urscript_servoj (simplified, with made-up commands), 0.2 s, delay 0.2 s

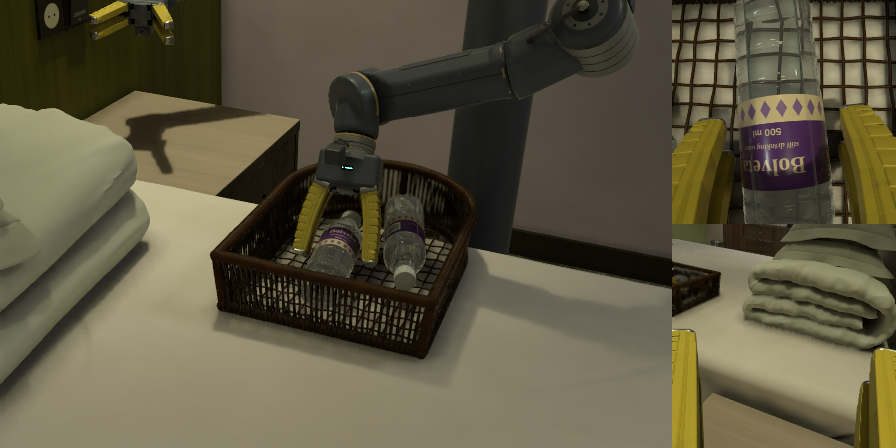R joints 25 38 -35 53 -52 73 -137, 638 -316 199, 49 87 -7, 87 -49 2, 110. L joints 32 36 -72 85 37 -93 -42, 552 350 36, 38 43 -82, 75 -66 0, 79. Camera 1139 1347 686, -45 -77 -46, -87 48 5
right: servoj([0.4395, 0.6570, -0.6163, 0.9174, -0.8998, 1.2760, -2.3878])
right: rq_move(0)
left: servoj([0.5499, 0.6268, -1.2506, 1.4859, 0.6379, -1.6151, -0.7370])
left: rq_move(73)

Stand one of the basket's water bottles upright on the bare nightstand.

left: servoj([0.5508, 0.6273, -1.2500, 1.4859, 0.6434, -1.6139, -0.7406])
left: rq_move(160)
